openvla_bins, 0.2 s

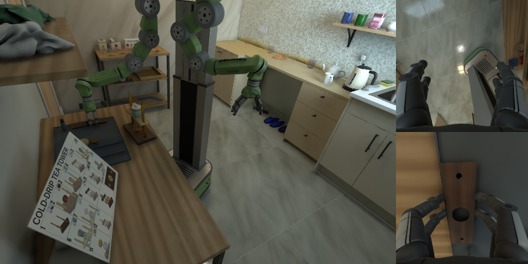R -670 -68 1374, -7 82 57, 48 53 -70, 55, tips 18 -39 146, 18 32 146, -18 32 146, -18 -39 146. L 264 -112 1166, -7 82 57, -98 4 -17, 126, tips 18 74 147, 18 -74 147, -18 -74 147, -18 74 147. Base. Camera 791, 7 -82 -57

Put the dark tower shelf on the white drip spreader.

130 117 119 128 127 127 80 128 130 128 128 125 128 128 125 127 128 130 128 128 128 128 128 128 128 255 128 128 128 128 128 128 128 128 128 128 128 128 128 128 128
